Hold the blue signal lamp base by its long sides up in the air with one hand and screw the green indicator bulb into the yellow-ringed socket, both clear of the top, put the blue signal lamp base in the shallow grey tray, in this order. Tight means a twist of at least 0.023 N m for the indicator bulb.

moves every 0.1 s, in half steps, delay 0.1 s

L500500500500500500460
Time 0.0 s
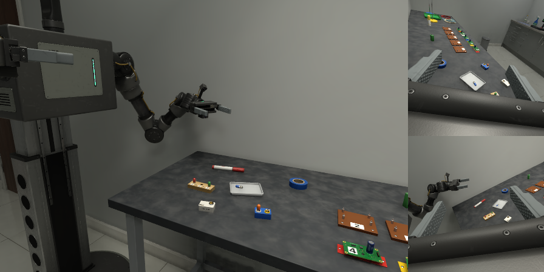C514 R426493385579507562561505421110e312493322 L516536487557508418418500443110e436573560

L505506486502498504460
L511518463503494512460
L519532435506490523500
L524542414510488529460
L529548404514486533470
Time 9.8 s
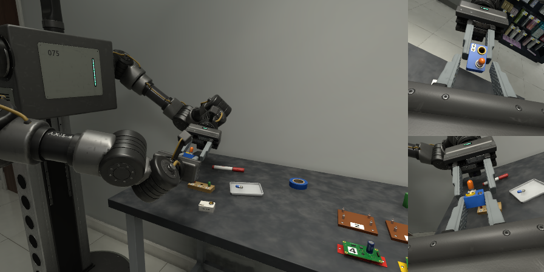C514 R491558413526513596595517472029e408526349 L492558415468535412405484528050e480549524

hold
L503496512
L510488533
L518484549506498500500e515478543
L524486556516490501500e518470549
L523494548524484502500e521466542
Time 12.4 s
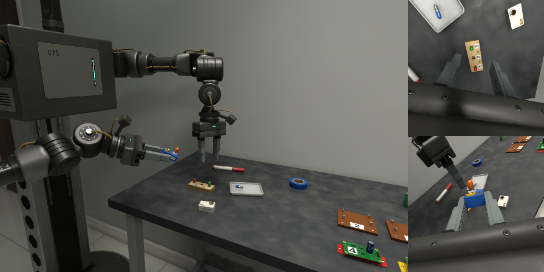C514 R475558416592528528526512404029e368559350 L506572440500600494424496436050e499489504

L504556504e490506469
L500540502e497506488
R500498502 L498518502
hold
L500500500
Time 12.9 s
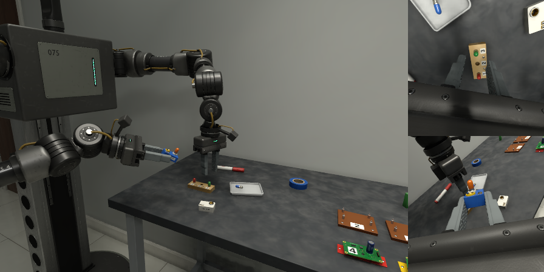C514 R476558416592528528525512404029e368560351 L506582441500600500426500433036e497489496

hold
L500504500500500500492
L500522500
L500542500
L500550500
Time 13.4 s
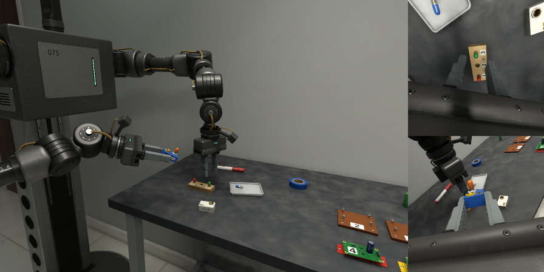C514 R476558416592528528525512404029e368560351 L506585441500600500426500433029e497491496

L500544498500500500493
L500528500
L498514500
L500504500
L500502500
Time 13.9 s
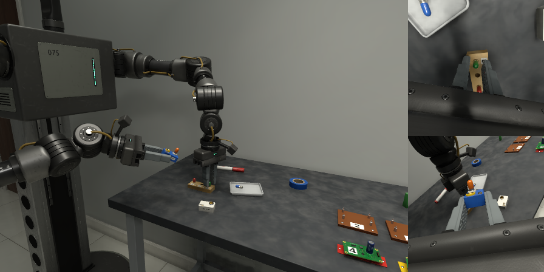C514 R476558416592528528526512404029e368560351 L506593441500600500426500433021e496497494

hold
L500500500500500500492
hold
L500500500500500500493
hold
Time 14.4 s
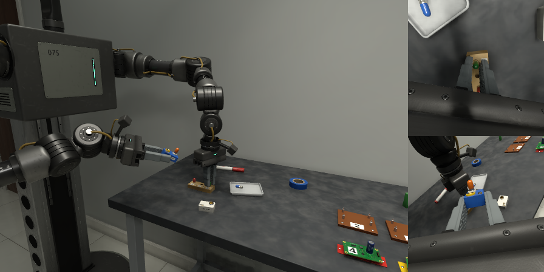C514 R476558416592528528525512404029e368560351 L506593441500600500426500433010e496497494

L498500500500500500497
hold
L500500500500500500497
L500500500500500500497
L500500500500500500497
L500500500500500500497
L500500500500500500497
L500500500500500500497
L500496500500500500497
L500488500500500500497
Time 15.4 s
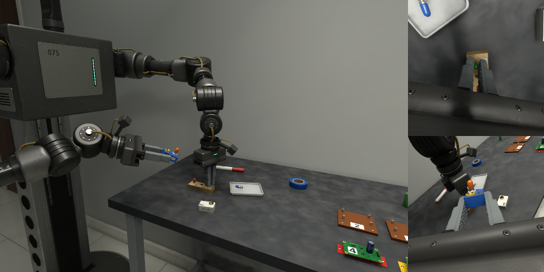C514 R476558416592528528525512404029e368560351 L506593441500600500426500433009e496497494

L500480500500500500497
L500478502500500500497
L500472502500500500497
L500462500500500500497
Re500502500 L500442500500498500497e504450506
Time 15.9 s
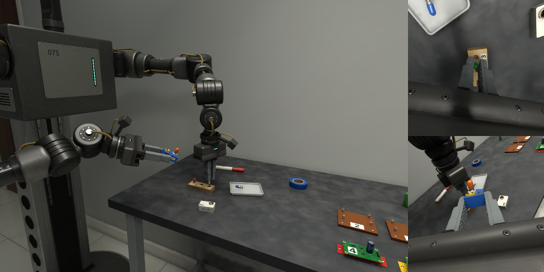C514 R476558416592528528526512404029e368560351 L506587441500600500426500433009e496494495

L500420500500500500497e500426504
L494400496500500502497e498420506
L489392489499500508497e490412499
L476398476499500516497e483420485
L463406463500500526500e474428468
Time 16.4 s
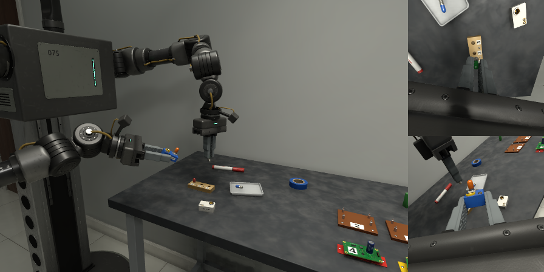C514 R476558416592528528526512404029e368560351 L504562438495600499426495433009e495472495

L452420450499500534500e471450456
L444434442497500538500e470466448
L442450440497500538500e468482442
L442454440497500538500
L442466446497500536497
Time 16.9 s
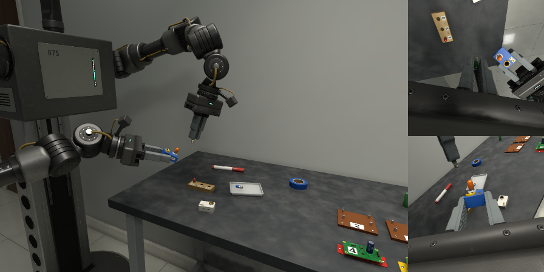C514 R476558416592528528525512404029e368560351 L492547426467594498431474433009e489464485

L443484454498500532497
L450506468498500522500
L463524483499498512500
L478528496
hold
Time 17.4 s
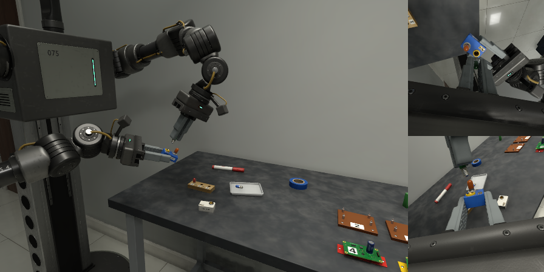C514 R476558416592528528526512404029e368560351 L479547417448586497438460433009e485470475

hold
hold
L498500500
L498502500500502500500
L498504502504504504500
